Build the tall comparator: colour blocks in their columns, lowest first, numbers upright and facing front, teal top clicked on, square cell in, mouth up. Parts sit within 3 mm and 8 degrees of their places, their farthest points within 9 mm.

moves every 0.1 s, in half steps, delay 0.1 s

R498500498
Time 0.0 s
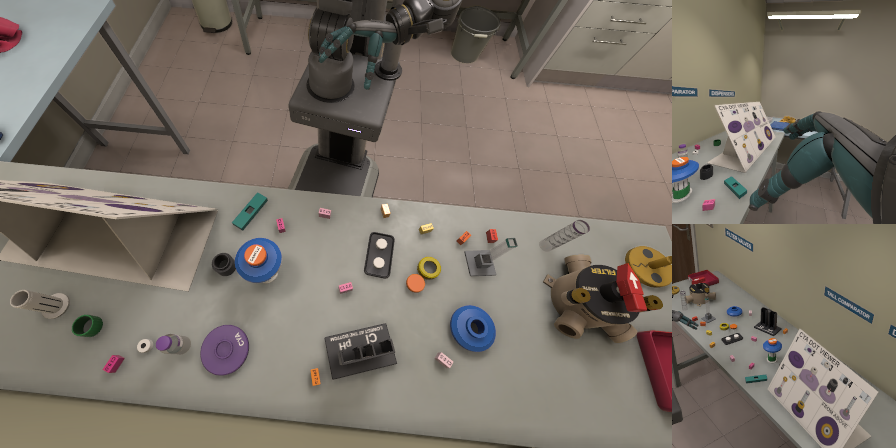C565 R511601376454562437412461526081t513490603i518589604m503590605e519569469

Rm500499500
Ri498500500m500484499
Ri496500500m500463488
Ri496500500m501452468
Ri497500500m502463463
Rm502483472
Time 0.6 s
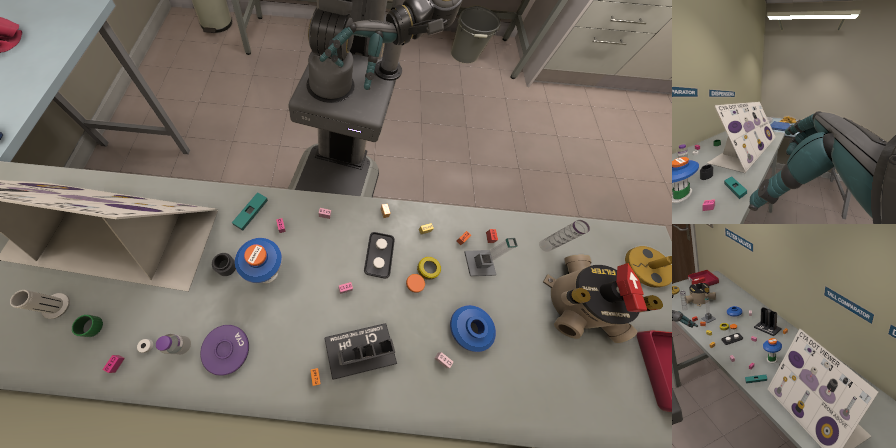C565 R511601376454562437412461526065t513490603i514589604m504546586e519569468

hold
Rm500498494
Rm500500496
R496496498t500506501i500495501
R498490498502496500500t500511501i500489501
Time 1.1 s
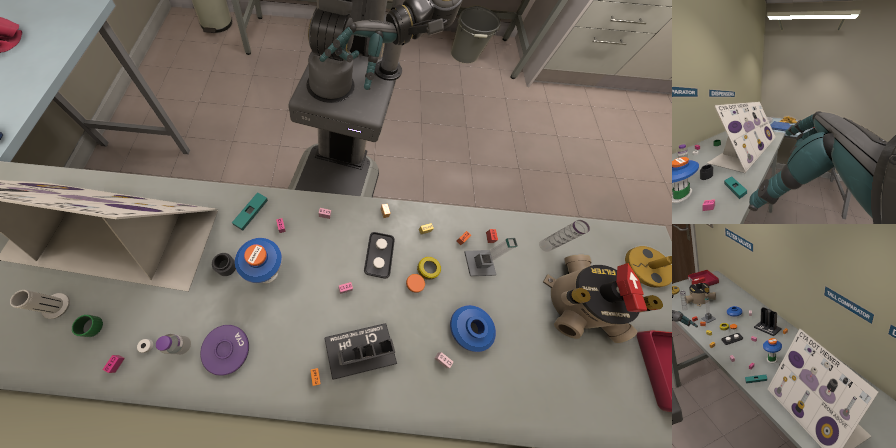C565 R511601376454562437412461526061t513490603i513589604m505536564e519569468

R498484496508488500500t500512501i500488501m500500499
R500480492516478503500t500513500i500487500
R501480486524468503500t500512500i500488500e469502520
R503478480528462506500t500506500i500494500e459498516
R504480472532460506500t501520498i501480498m500500498e457496510
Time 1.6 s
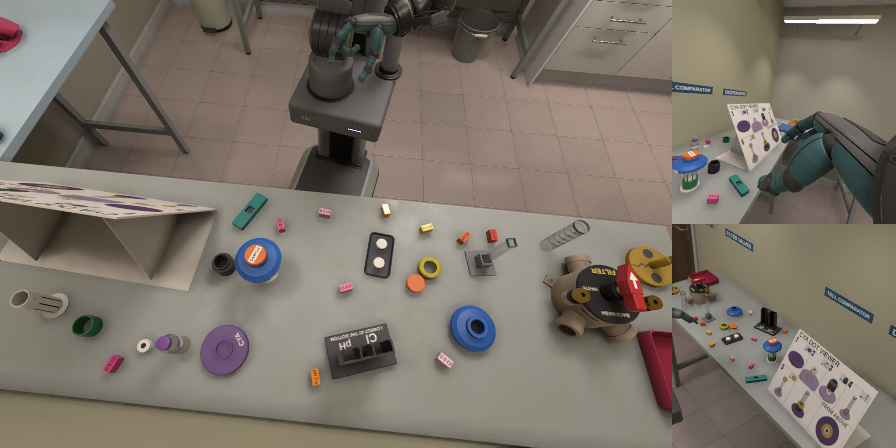C565 R512598375460567437410458512033t513508605i513570605m505537562e517570471

R506480466532458508500t500501500i500498500m499500500
R508482460532458508500t501516497i501484497m500500499
R511482455530458508500t499494501i499508501m500500501
R511484447529458510500
R511488441529458510500t499492501i499510501
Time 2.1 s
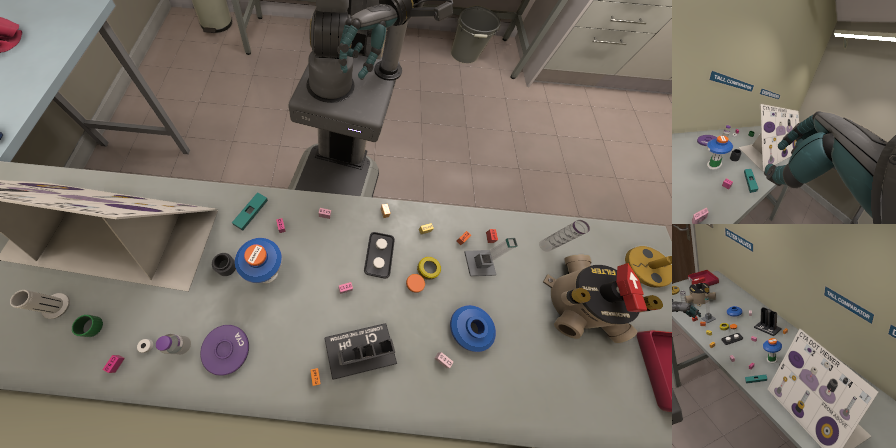C565 R514595368474578444414455477019t513518604i513560605m505537562e510569472

R512490433527458512500
R512494427527458512500
R511498420527458512500
R511500416527460512500
R508502424521464511500
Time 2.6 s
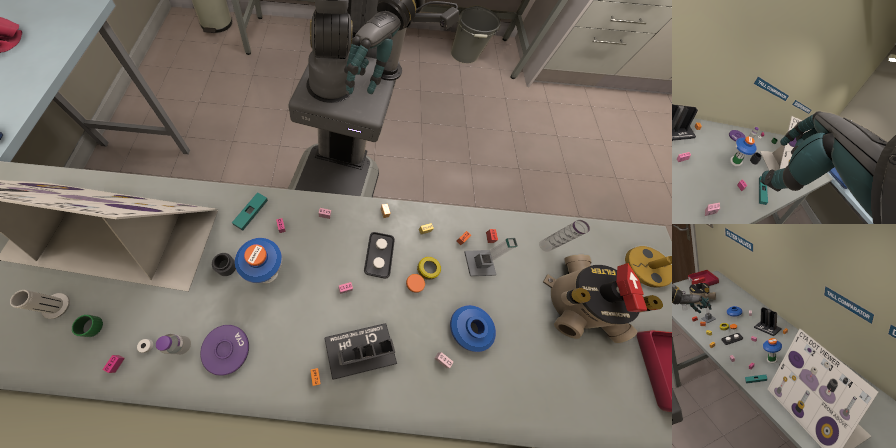C565 R517594355482587454429456445028t512512605i513567605m505537562e508566464

R506504438516472509500
R502502458510482507500
hold
R499500490
hold
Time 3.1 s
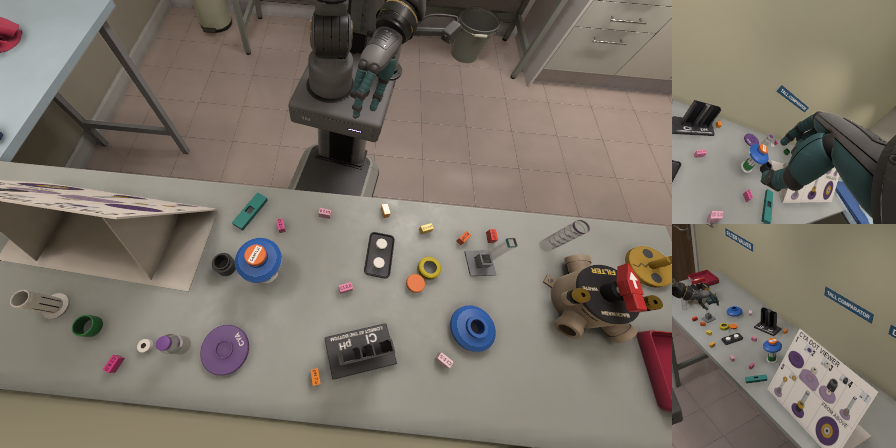C565 R518594345484590460441459431028t512512605i513567605m505537562e507564455

hold
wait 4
B501500501
B508501504
B520503509
B534505515
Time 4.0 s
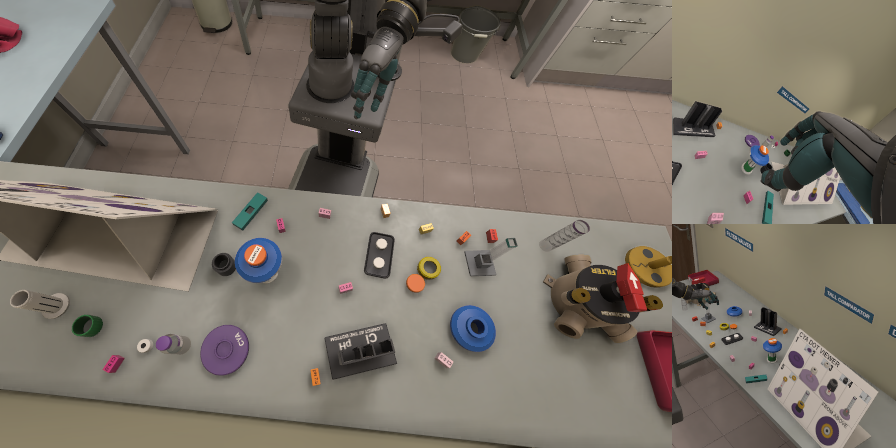C565 R519594344484590460441458430028t512512605i513567605m505537562e507564454

R497502492 B545508521
B555509526
B561511529
B564511531
B564511531
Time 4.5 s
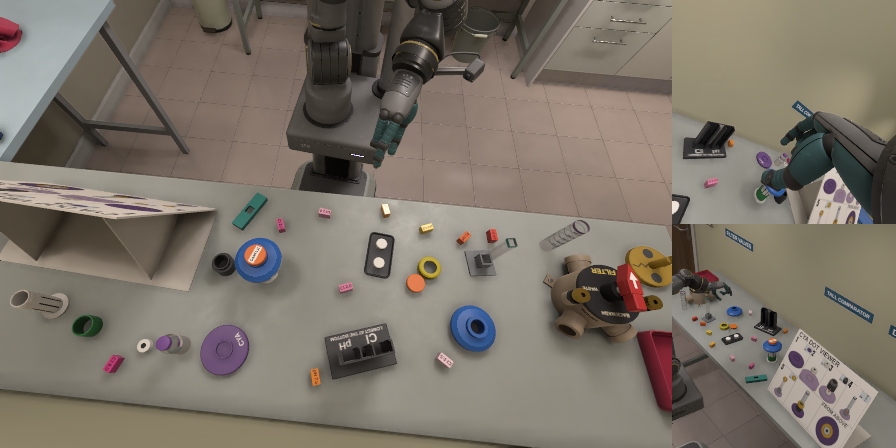C565 R526594318488590459447459426028t512512605i513567605m505537562e505564430

B561510529
B555509526
B546508521
B534506516
B521503510
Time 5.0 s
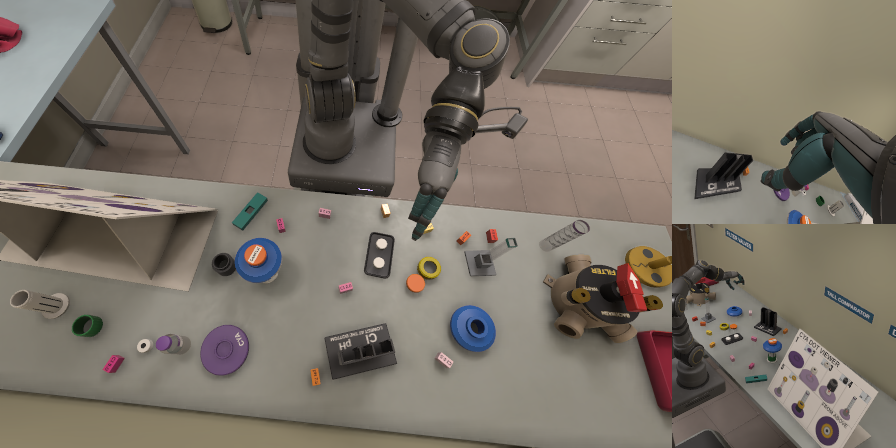C565 R536594291491590458455459421028t512512605i513567605m505537562e505564400

hold
hold
hold
hold
hold
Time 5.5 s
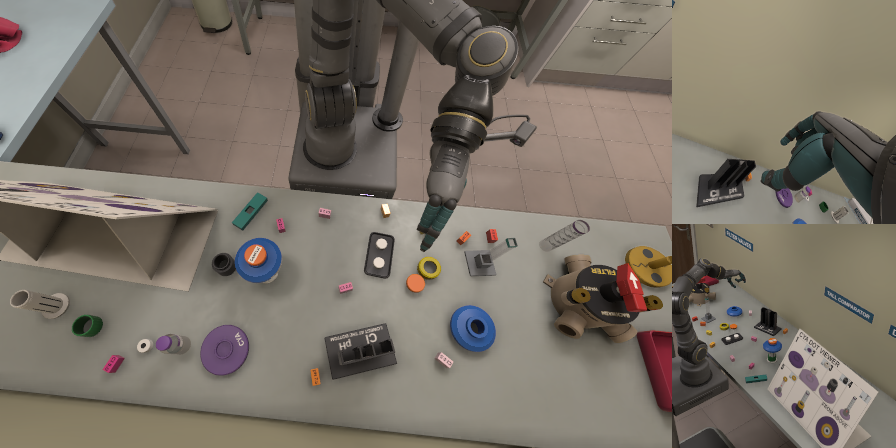C565 R537594289492590458456459420028t512512605i513567605m505537562e505564395

R502498492t500505500i500496500
R508498486t500506500i500495500
R522510464500500494500i500495500
R534526443500500485500t500501500i500499500
R545546423499502479500t501511498i501489498m500500499
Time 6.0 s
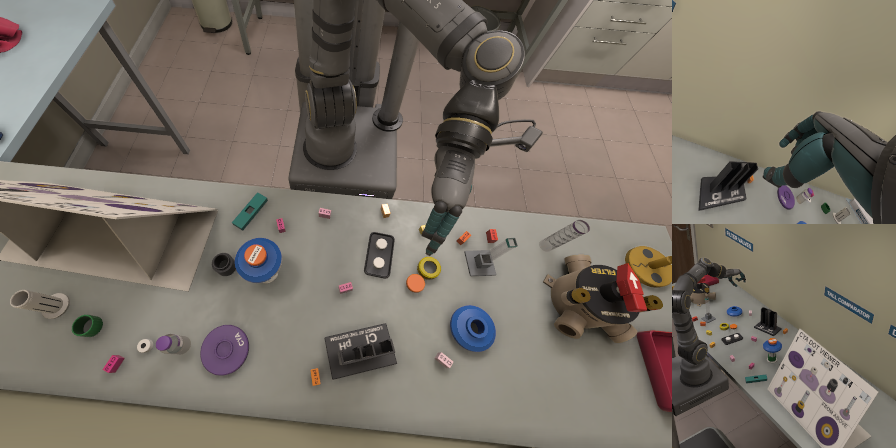C565 R540595286493590458455459420020t512517605i513563605m505537562e506563392

R550562410500502477500t500501500i500498500m500500501
R551576406500502477500t501509498i501491498m500500499
R549586405500500477500t500496501i499503501m500500501
R542594410500500477500
R537600415500500477500
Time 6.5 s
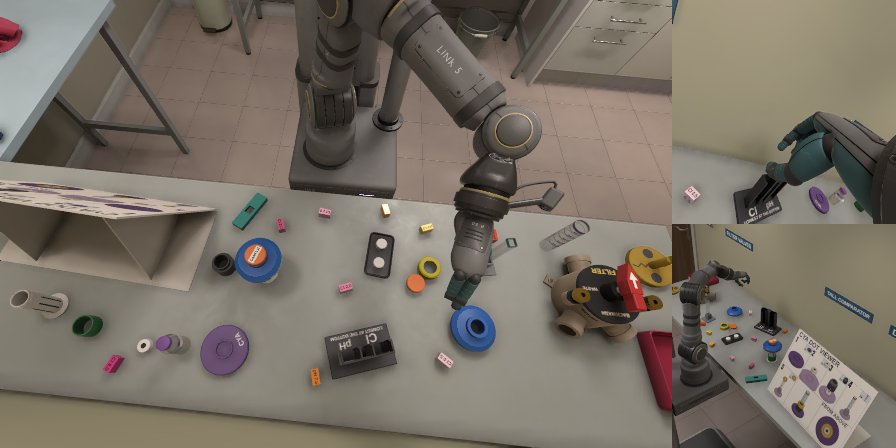C565 R550608268506591458448467421013t513522604i513557605m505537562e510564373

R529606421500502477500
R523612427500502477500
R516620438503502474500
R507626450503500472500
R497632470504502468500
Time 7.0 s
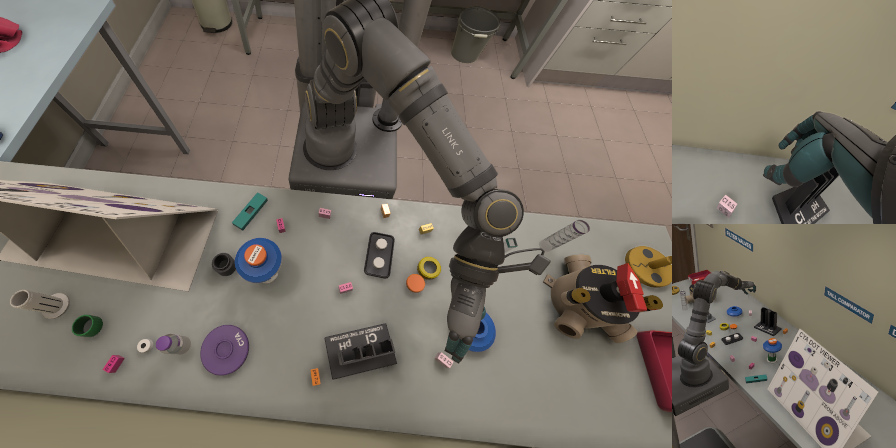C565 R556630254520589459443476422018t513518605i513560605m505537563e514570355

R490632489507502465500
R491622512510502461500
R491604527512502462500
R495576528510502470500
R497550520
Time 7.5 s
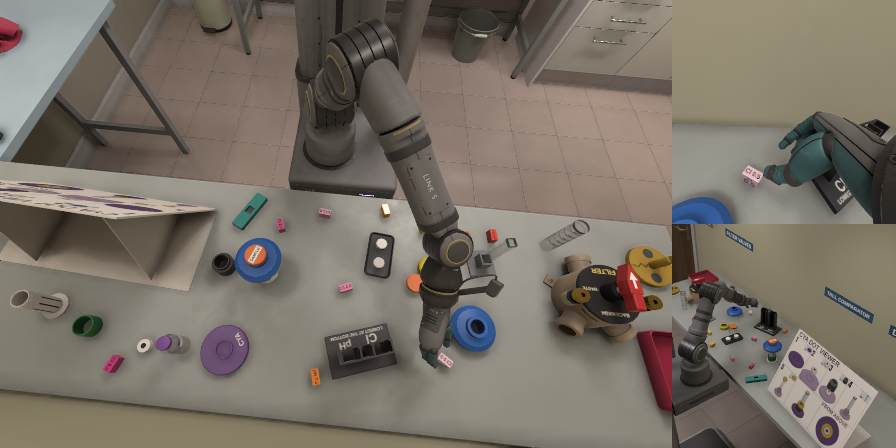C565 R556654253540584463438495421018t513518605i513560605m505537563e514575347

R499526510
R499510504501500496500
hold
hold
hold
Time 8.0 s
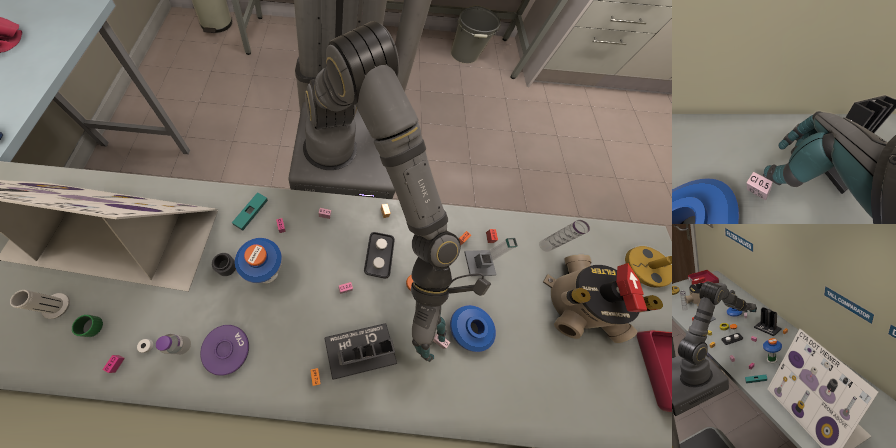C565 R556659255545582464438500422018t513518605i513560605m505537563e514575347

hold
hold
R498490499t500496500i500504500
R500478500t500493500i500507500
R500448500
R502422501502496501500
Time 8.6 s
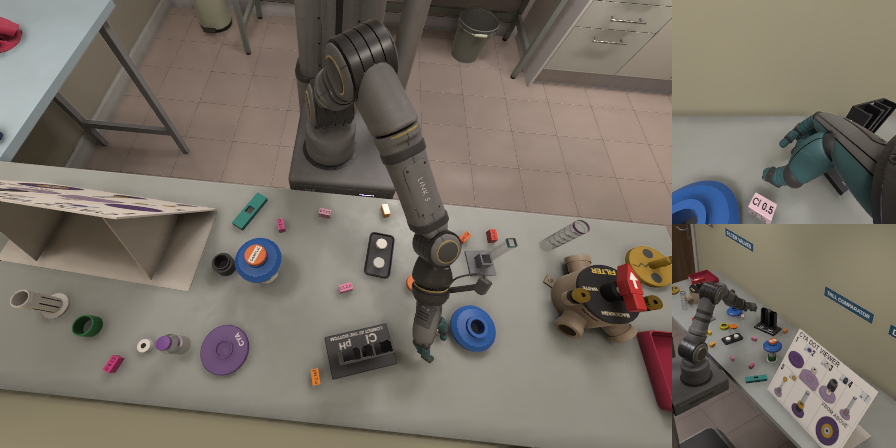C565 R556657255545582464438500422024t513514605i513565606m505537563e514575347

R504414501503482505500
R508422502504468509500
R512438503503456511500
R515448504503452513500
R519458507503450513500
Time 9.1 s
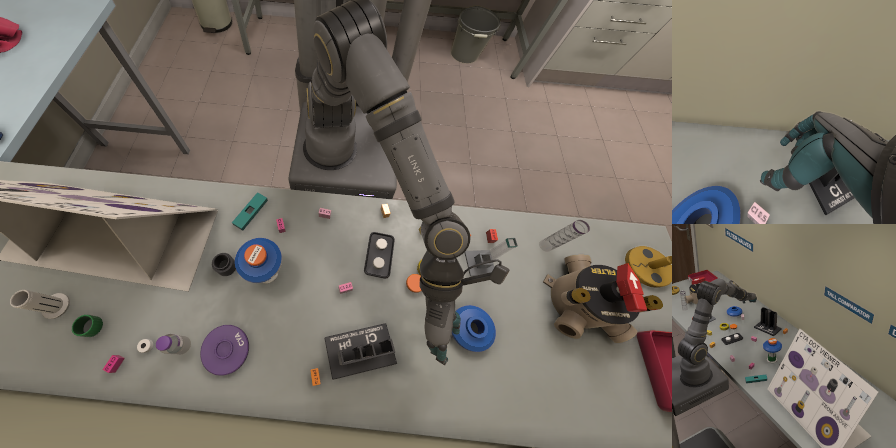C565 R558642256546585474451499413028t513512605i513567605m505537563e510571352

R523464508503448513500
R525474508503448513500
R525482507503448513500e454518471
R525490507500450515500e453524465
R523496506500450515500e454528461
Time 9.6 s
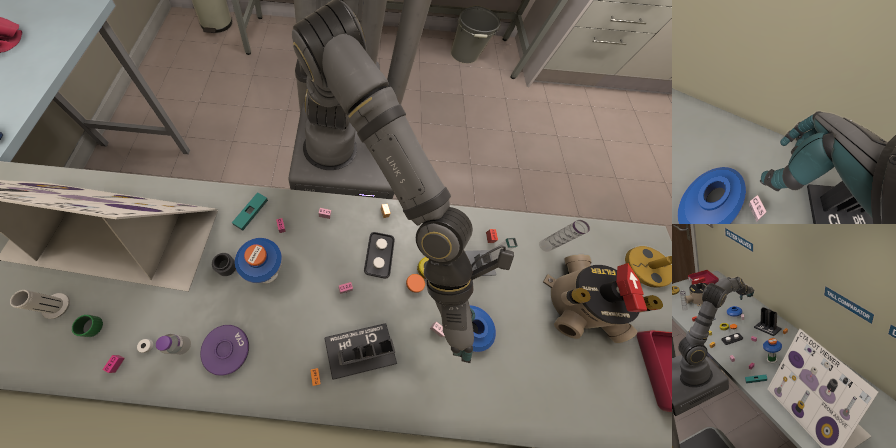C565 R563637258544589491484498401028t513512605i513567605m505537563e502572351

R519504505498450514500
R515512504498448514500
R510520503498448514500
R504524499498450514500
R499532498499450512500
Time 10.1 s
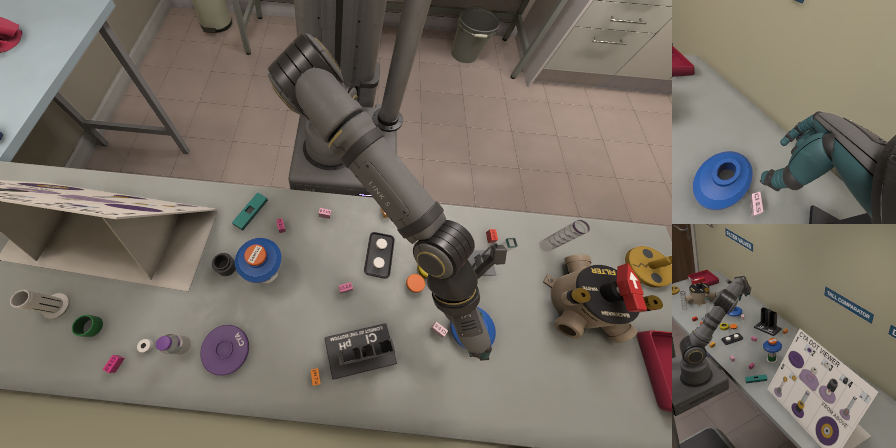C565 R566639259534594506522498403028t513512605i513567605m505537563e493580341

R493536494497450512500
R486540490495450511500
R483542487495450513500
R477544486495450513500
R474544487495450513500
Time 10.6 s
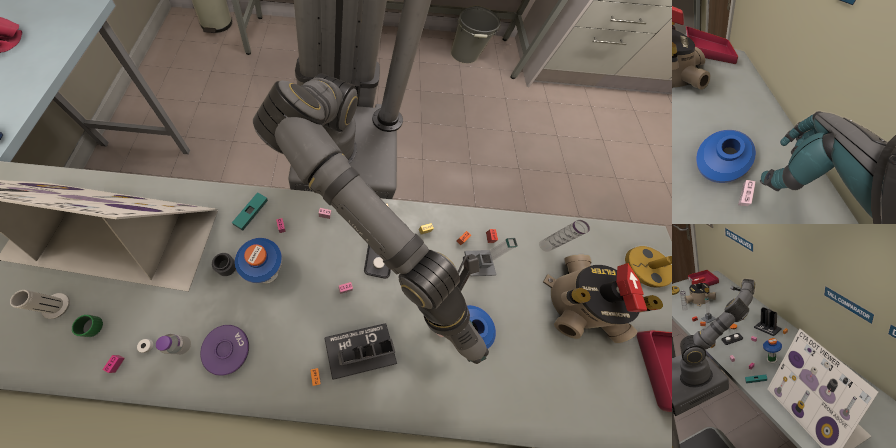C565 R564646258524596513551499414028t513512605i513567605m505537563e487589334

R476542488493450511500
R478536490493454511500
R485528494494464509500
R490520497494474507500
R494510498497486503500
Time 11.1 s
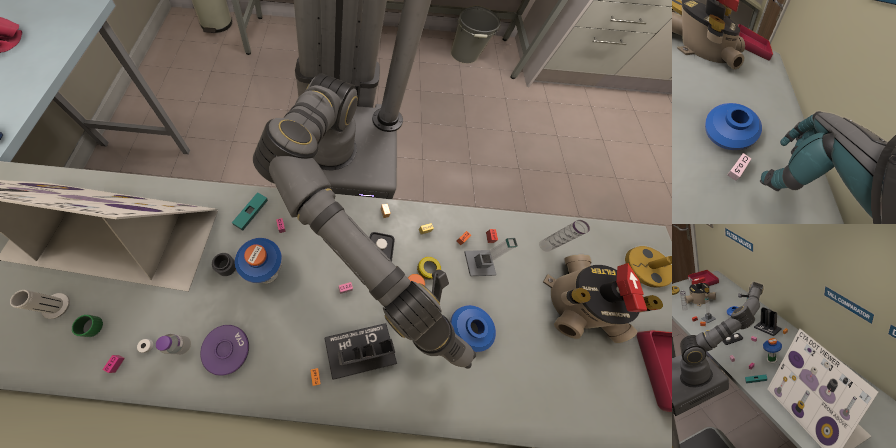C565 R560654256512598514575500434028t513512605i513567605m505537563e485601327

hold
R498500499
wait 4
R499498502
hold
hold
hold
R500490500t500504500i500497500
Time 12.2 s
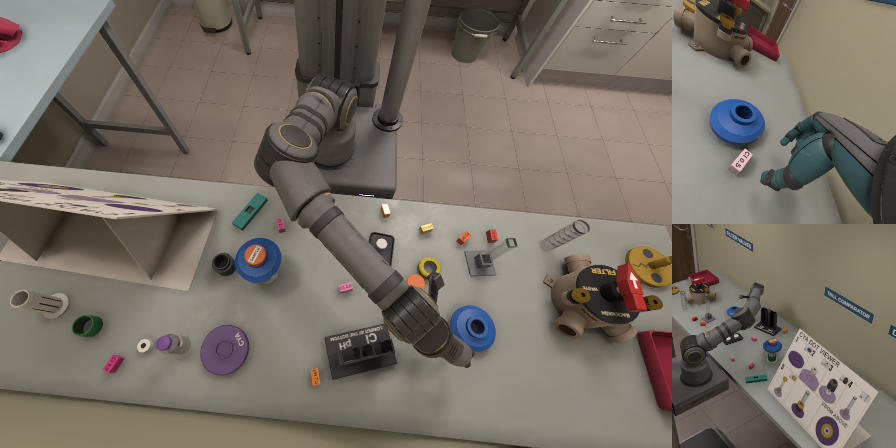C565 R559655256511598514577500437028t513512605i513567605m505537563e485603326

R500482500500502500500t500507500i500495500
R499470502501514498500i500495500e496484509
R499464504503528495500t500505499i500495499m500500499
R498460506504540493500t501517496i502483496m500500498
R498460506504548491500t500505499i500494499m500500499
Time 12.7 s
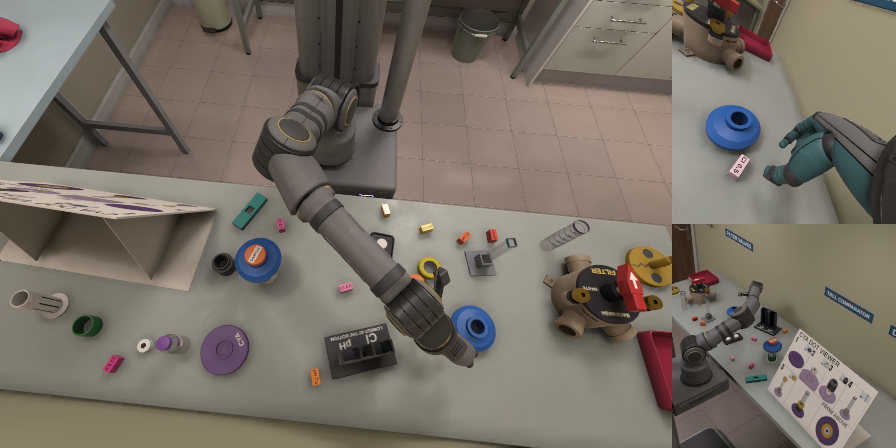C565 R559651256513598513572500430018t513519604i513561605m505537562e485601328

R500464508504550491500t501513497i502488497m500500498
R499468510504552491500t499492502i499508502m500500501
R501472513504552491500
R500476515505552489500t499490502
R498480516505552489500
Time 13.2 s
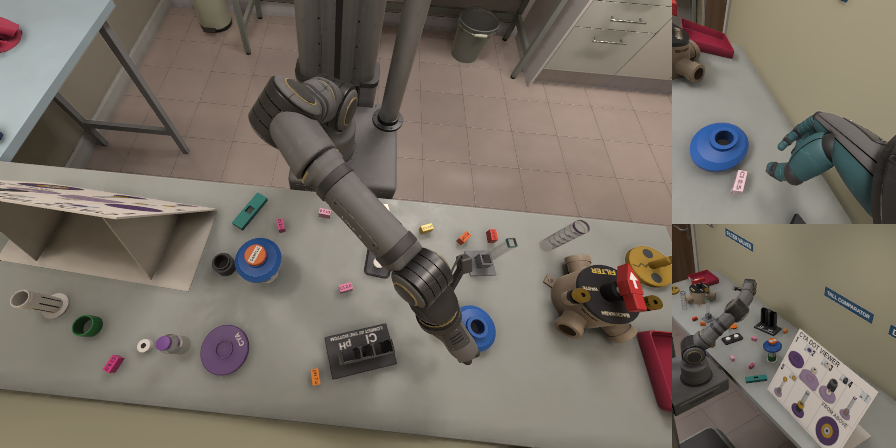C565 R560644258523597510544499410014t512521604i513558605m505537562e486589335

R495486517503552488500
R495492519503552490500
R495496519501552490500
R493502521501552490500
R490508522501552490500
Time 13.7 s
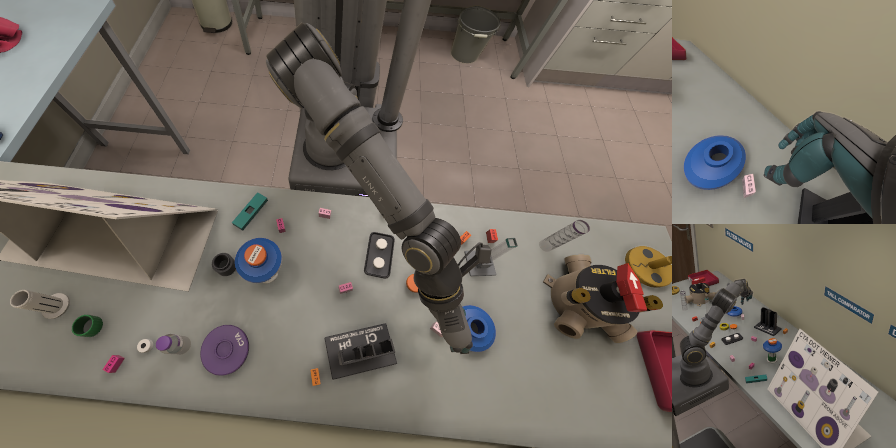C565 R560642261533595502509499400017t512519605i513560605m505537562e494576345

R486514523501552490500
R485520525499552489500
R483526525499552489500e542480536
R483530525497552489500e537488526
R486536523497552489500
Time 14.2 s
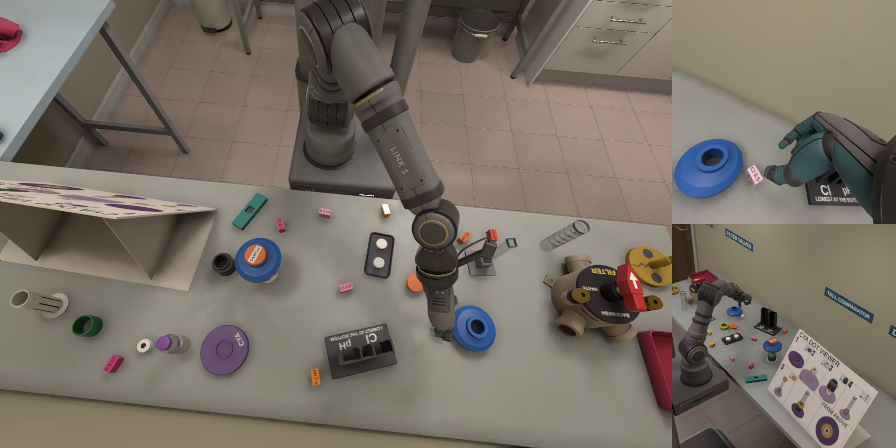C565 R558646266538592489474499403017t512518605i513560605m505537562e505570355

R486542521497552489500
R492544516496550491500
R493544511496548491500
R498538506496536493500
R501532502497524495500
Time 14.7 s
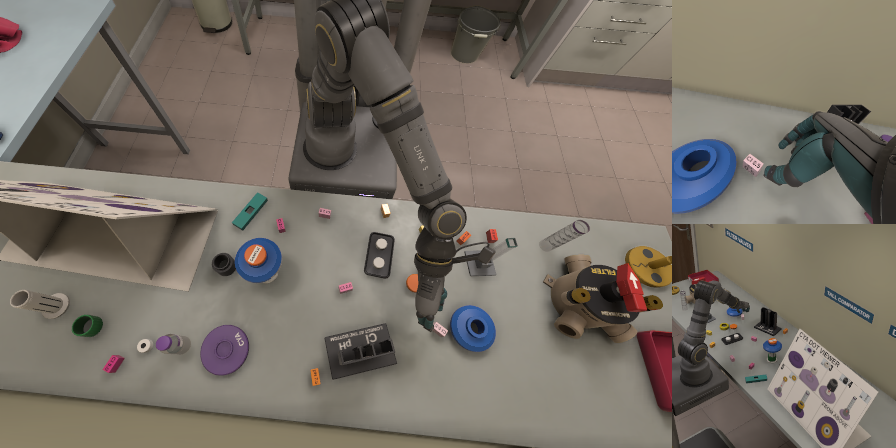C565 R556654269537589474443500417017t512518605i513560605m505537562e510570356

R500520500
hold
hold
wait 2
R503506495
R508516492500502500500
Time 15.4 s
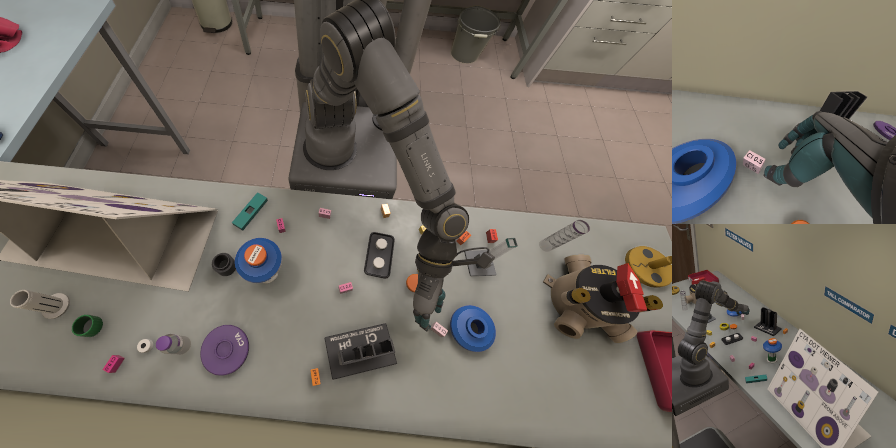C565 R556657269537588470437500422017t512518605i513560605m505537562e512571353

R517530484
R522538479
R522540479
R520536480501502498500
R514526485
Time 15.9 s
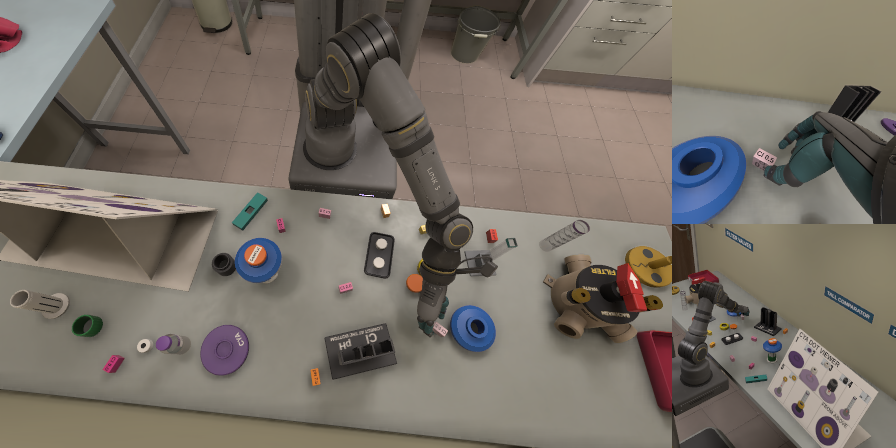C565 R559663266536588470437500423017t512518605i513560605m505537562e515575348

R511516490
R505508495500500500500
hold
R498500499
hold
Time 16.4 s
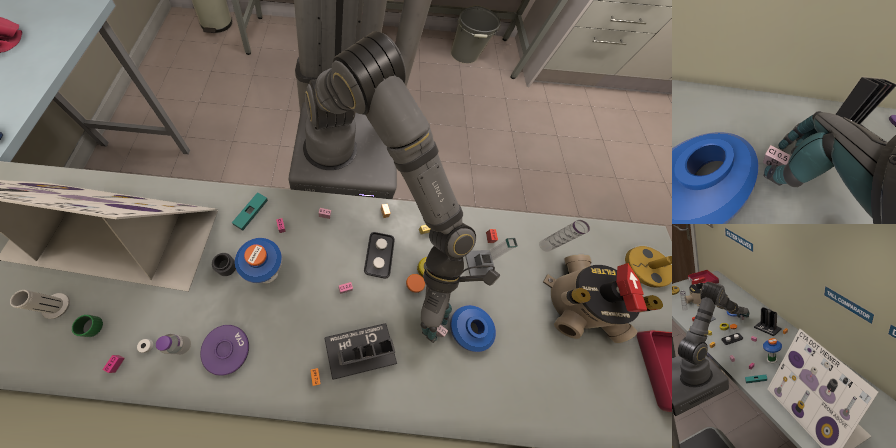C565 R562667264536588470436500423017t512518605i513560605m505537562e517578344

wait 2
Rt501504500i500497500
Rt501506500i500495500
Rt500506500
Rt500505500i500495500
Rt500504500i500495500
Rt500505500i500495500
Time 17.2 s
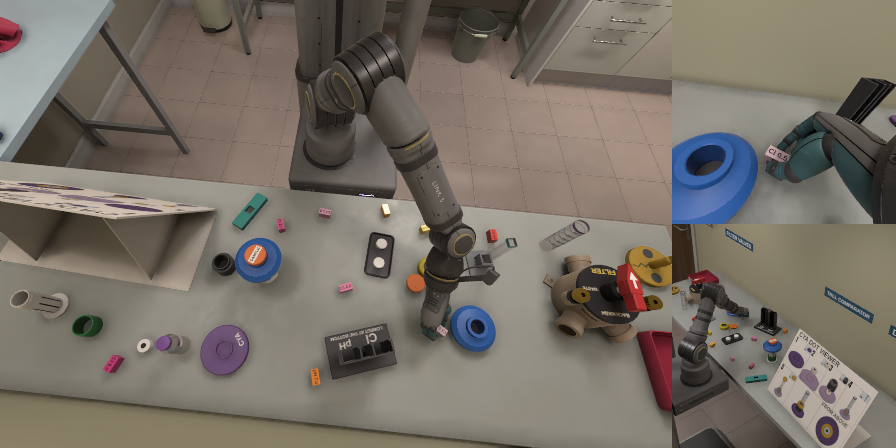C565 R562667264536588470436500423009t513524605i513555605m505537562e517578344

Rt500505500i500495500
Rt500501499i500498499
Rt500506498i501493498m500500499
Rt501511496i502489496m500500497
Rt501514495i502487495
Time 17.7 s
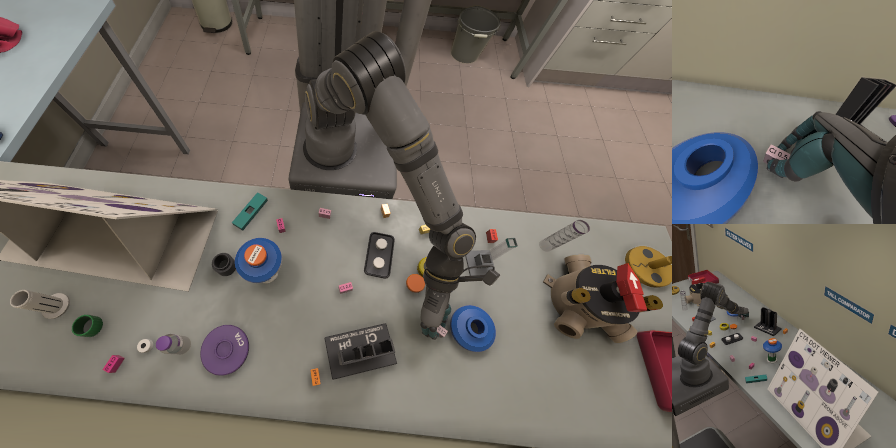C565 R562667264536588470436500423005t513527605i513551605m505537562e517578344

Rm500500497
Ri502487496m500500497
Rt501513496
Rm500500497
hold
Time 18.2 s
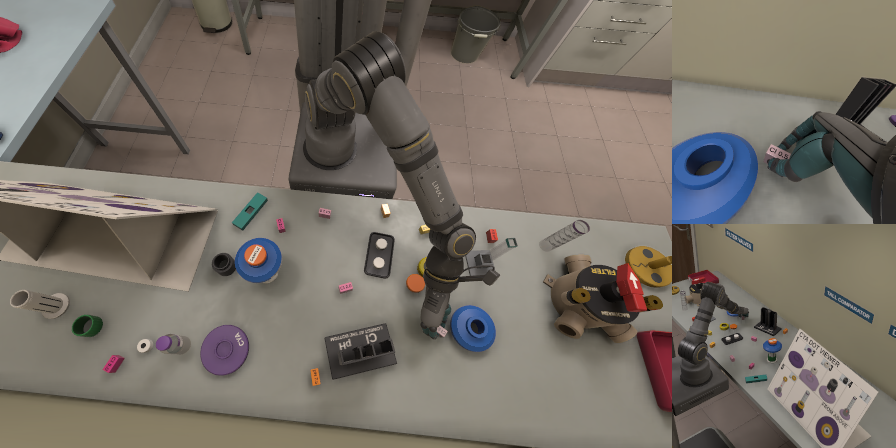C565 R562667264536588470436500423003t513528604i513551605m505537557e517578344

hold
R498492499i502487495m500500498
R498480499
R497454497500496500500
R493426496500492500500m500501498
R486398490500480500500
R481382485500470500500
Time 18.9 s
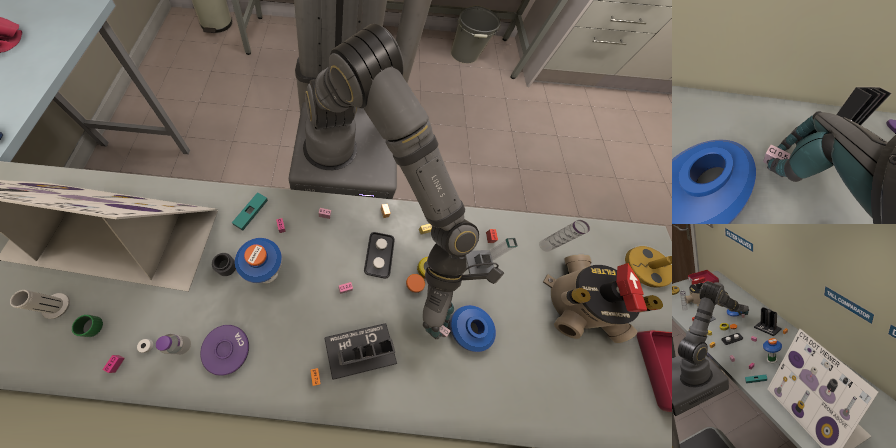C565 R561661264537588471437500422004t513528604i513550605m505537554e515576347

R476380479500460500500
R476386475499456498500
R472400474499454498500
R470416474498452499500
R461434475498452499500
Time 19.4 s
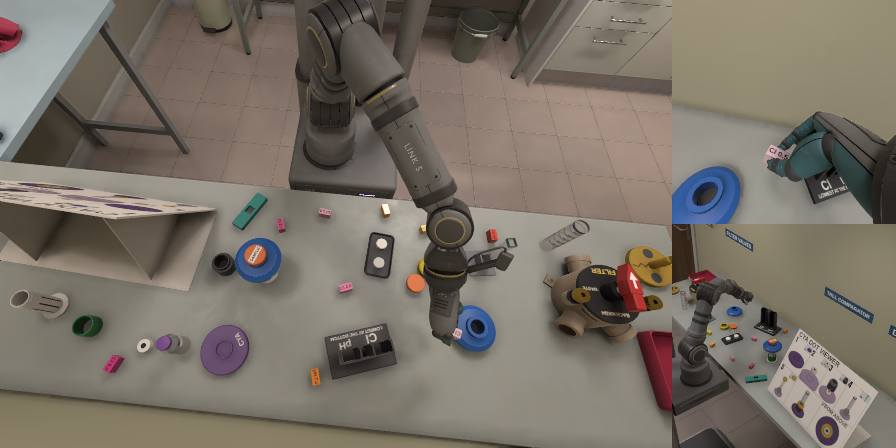C565 R558639261543588481458501409004t513528604i513550605m505538553e506569355

R450450477498452499500e417514487
R431468480498452499500e396526479
R412482481499452498500e378540475
R392496480499452498500e368558474
R383506482499454498500e366574473
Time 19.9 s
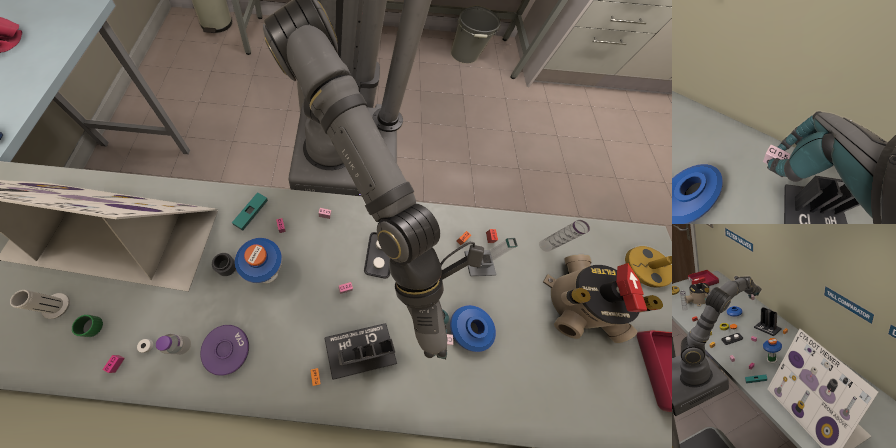C565 R548630257547588495489500401004t513528604i513550605m505538553e490572353

R391514484497456497500e382580476
R408520488499462498500e407576478
R438520492498472499500
R462518494500484500500
R482512497500492500500
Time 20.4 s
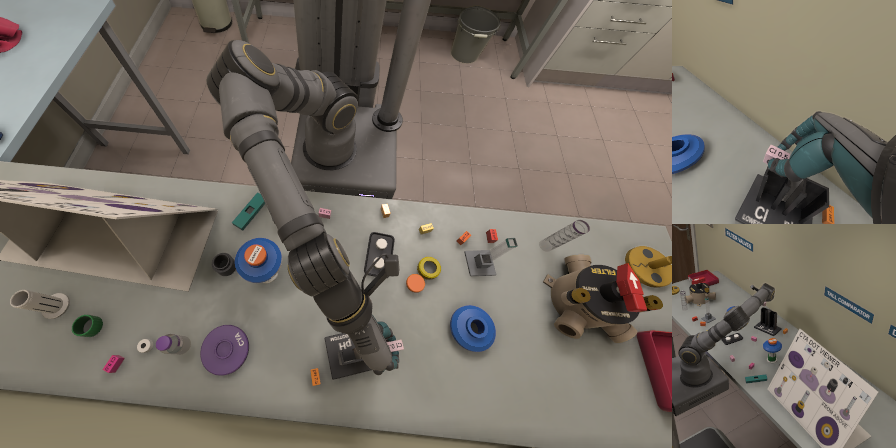C565 R528632254548587508517499401004t513528604i513550605m505538553e469586348

hold
hold
hold
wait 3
R504508499499502504500
R506518500497504505500
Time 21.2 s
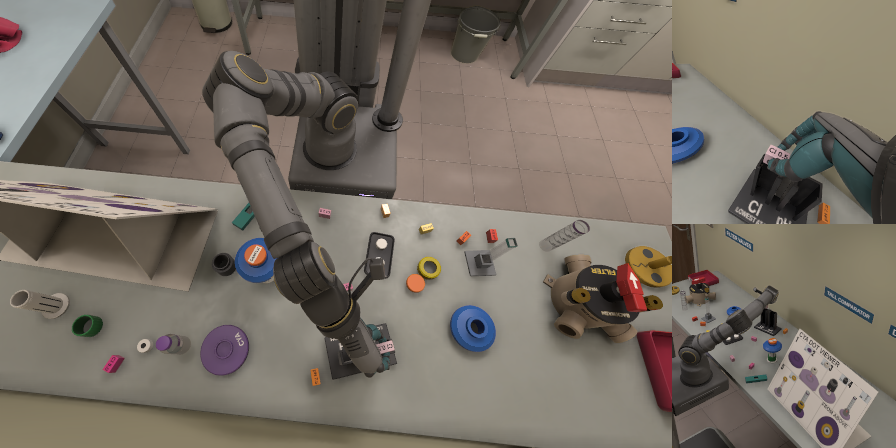C565 R526634254548587509521499402004t513528604i513550605m505538553e467588347

R506524502497504505500
R502522501
R500516500
hold
hold
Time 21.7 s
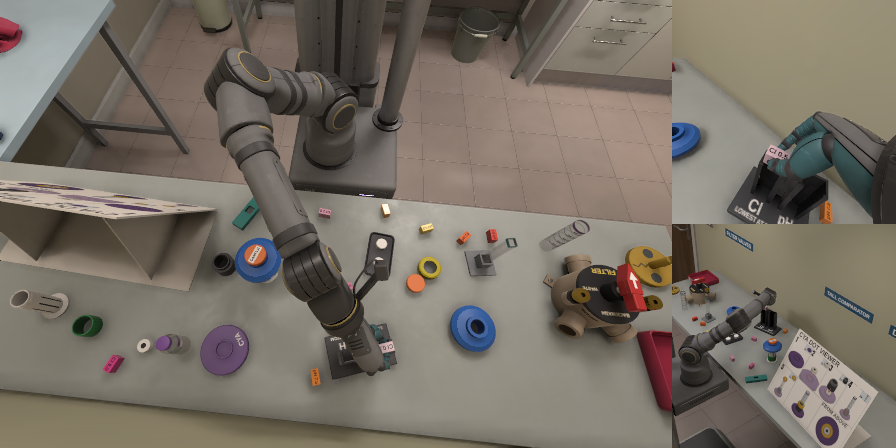C565 R527638254546589507519498402004t513528604i513550605m505538553e468587347

hold
hold
Rt501507498i501494498
Rt499500500i500499500
Rt500499500i500501500
Rt500498500i500501500
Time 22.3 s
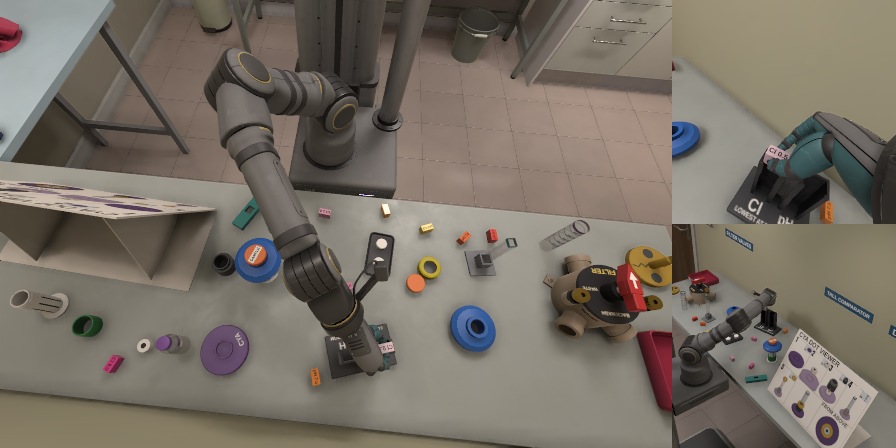C565 R527638254546589507519498402005t513527604i513551605m505538553e468587347

Rt500498500i500502500
Rt500498500i500503500
Rt500495500i500506500m500499503
hold
Rm500499506
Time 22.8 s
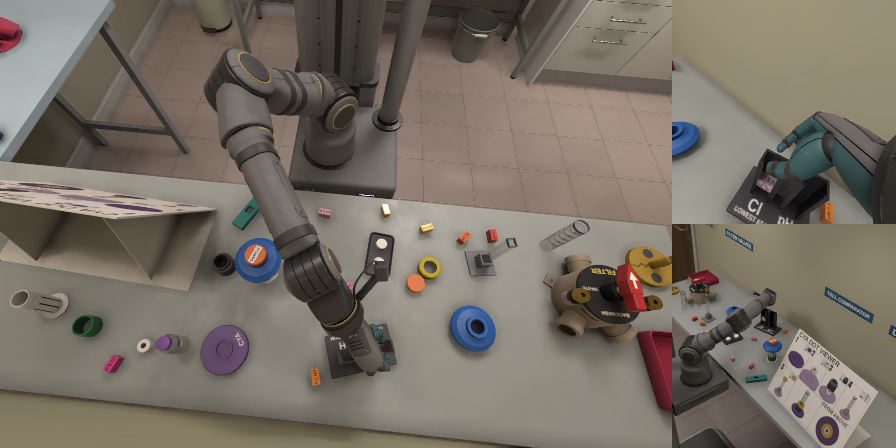C565 R527638254546589507519498402010t513523605i513555605m505538553e468587347

Rm500499506
Rm500500505
Rm500500504
hold
hold
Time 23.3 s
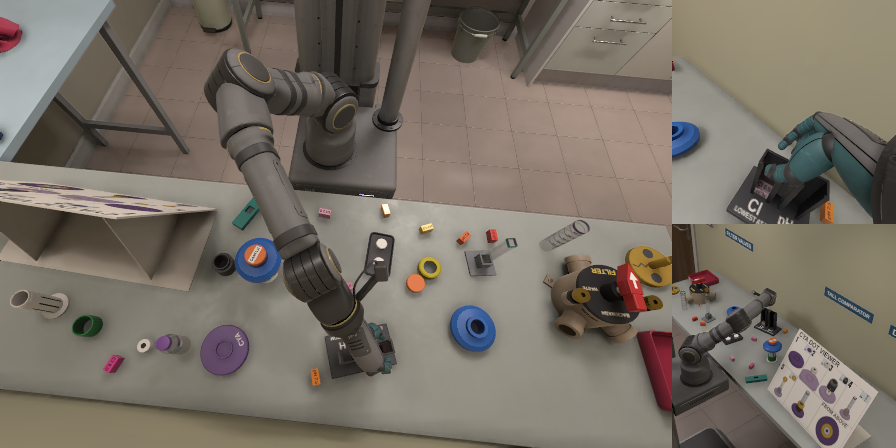C565 R527638254546589507519498402015t513520605i513559605m506536562e468587347

R499492502t500498500i500502500
R502480501
R508454502499500502500
R519430505497500505500
R542422513488500515500
R565432521479502524500
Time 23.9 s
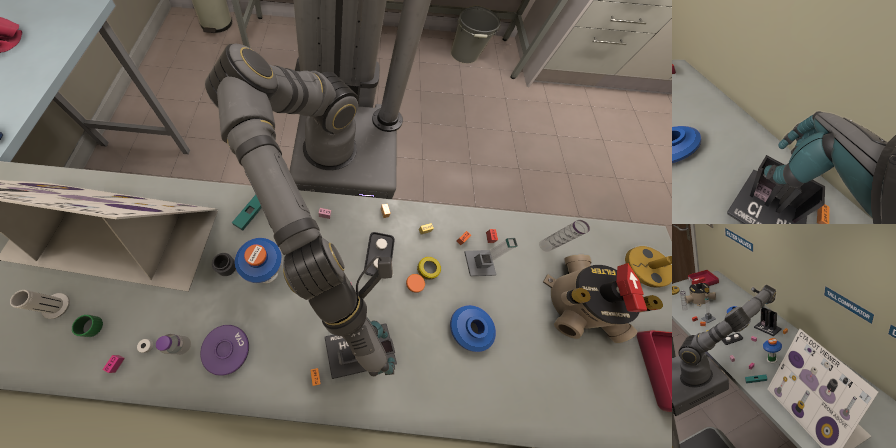C565 R528633254545589507519498402018t512518605i513560606m505536562e469585348

R588458533475502533500
R604486546473502539500
R610512560477500541500e619434552
R609532572481500542500
R602544584485500542500
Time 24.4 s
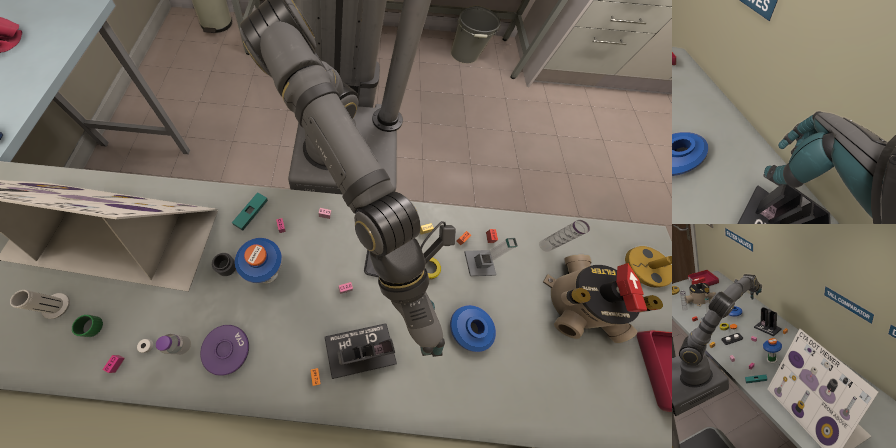C565 R544626260525597492519487403018t512518605i513560606m505536562e487571357

R592550592487500540500
R579552601490502539500
R567554608494502538500
R555556616497502536500
R543554621501500537500
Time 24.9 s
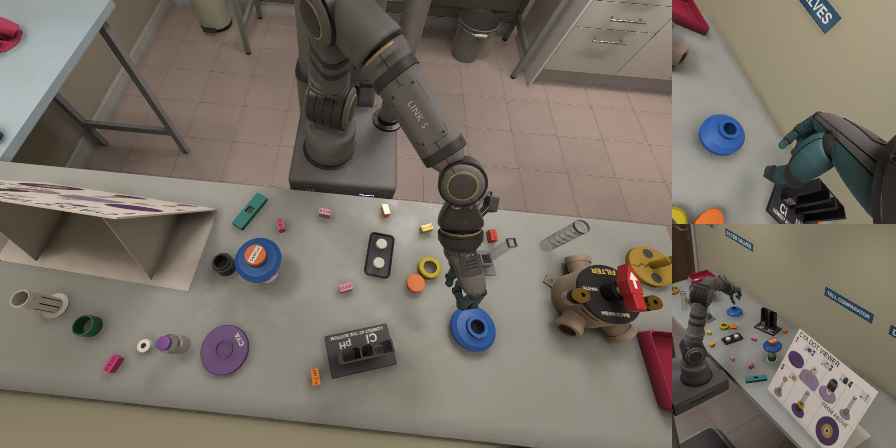C565 R561636279497599484523485404018t512518605i513560606m505536562e505565366

R532552624503500536500
R522550628505500536500
R513548632509502537500
R503544631509502536500e518504488
R495542623509502527500e513500499
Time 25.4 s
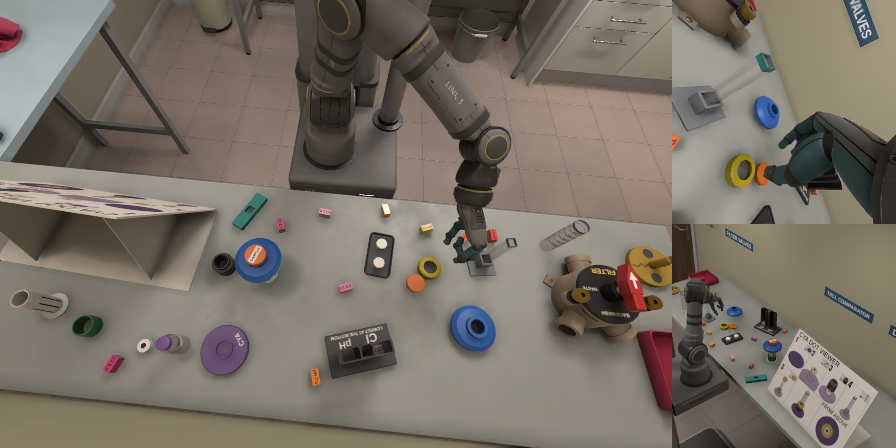C565 R567646304473595486526493404018t512518605i513560606m505536562e510565369

R488538610
R487532581504500509500
R489524551
R492516525
hold
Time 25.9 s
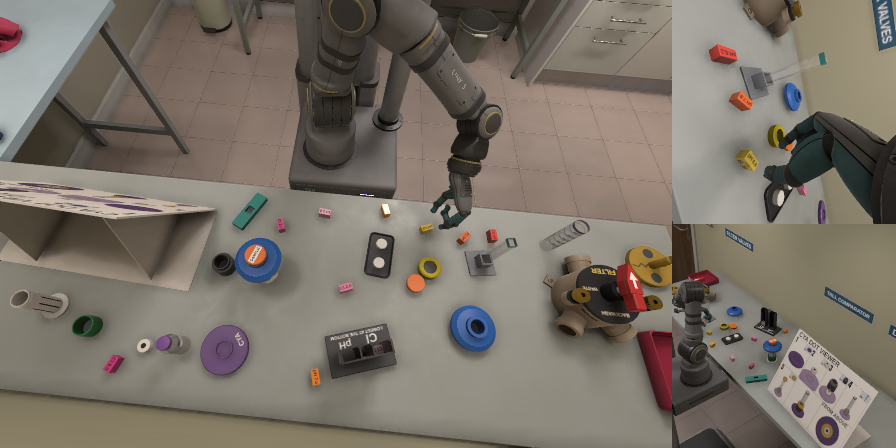C565 R566654324460591489526499403018t512518605i513560606m505536562e513565370

hold
hold
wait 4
R499500498
hold
hold
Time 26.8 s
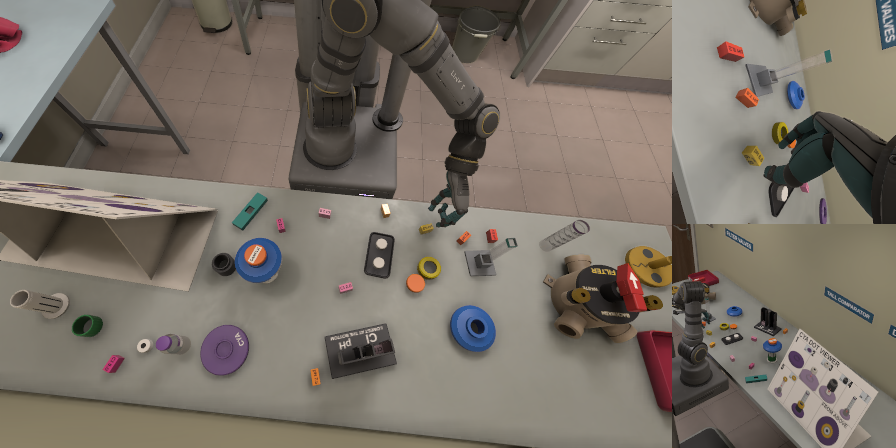C565 R565655325460591489526500403018t512518605i513560606m505536562e513565370

hold
R497508495
R496518491501498498500
R493536488501496498500
R491548485
R491550487501496498500
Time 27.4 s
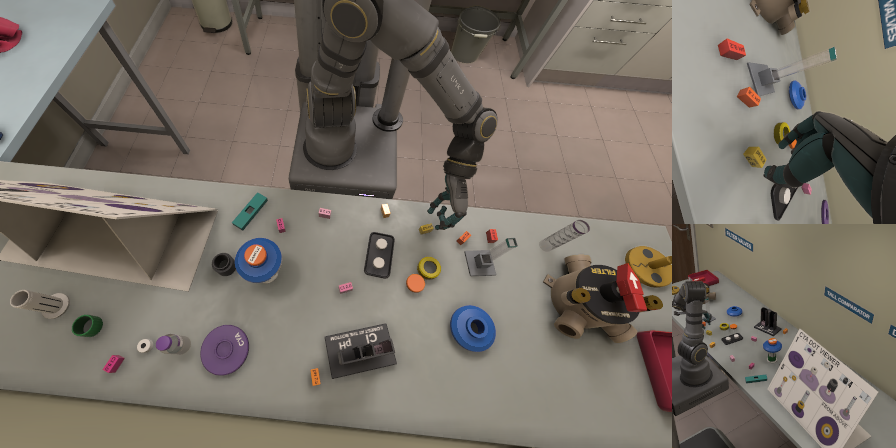C565 R565657324461591489526500404018t512518605i513560606m505536562e513565368

R490546491501496498500
R491534494
R493522496
R496512499500498500500
hold
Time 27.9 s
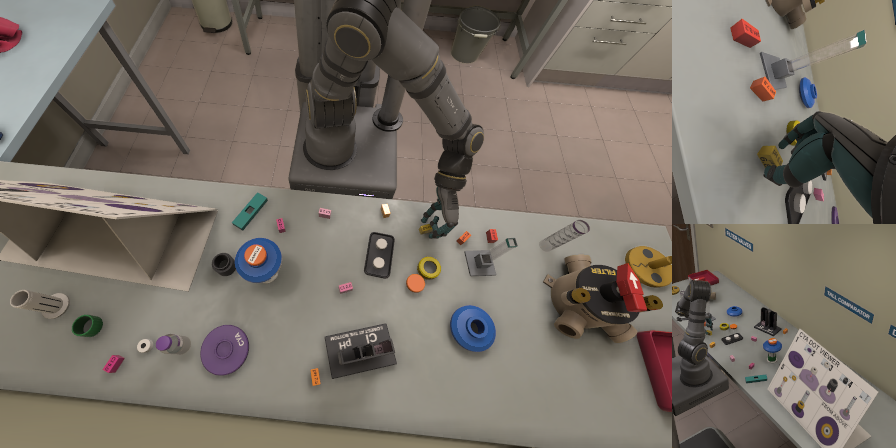C565 R564666322462592489529500404018t512518605i513560606m505536562e515568361

hold
hold
hold
Rt500506500i499495500
hold
Ri500494500
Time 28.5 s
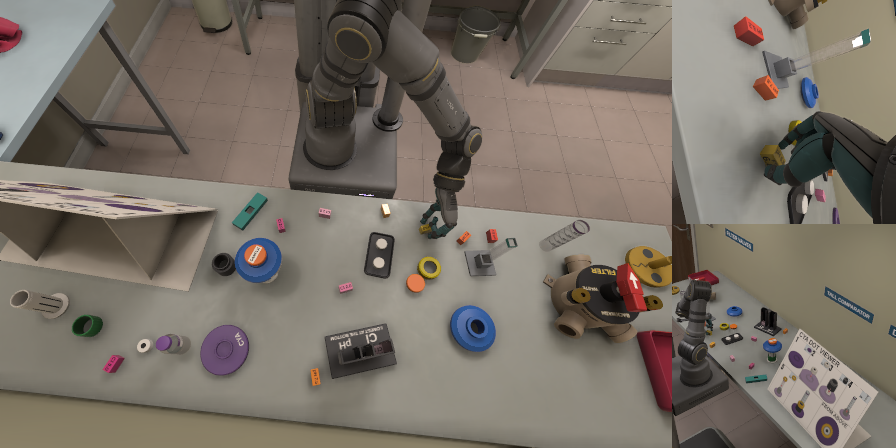C565 R564666322462592488529500404015t512520605i512559606m505536562e515568360

Rt500505500i501494500
Rt500504500i501494500
Rt500504500i501494500
Rt500505500i500494500
Rt501505498i501495498
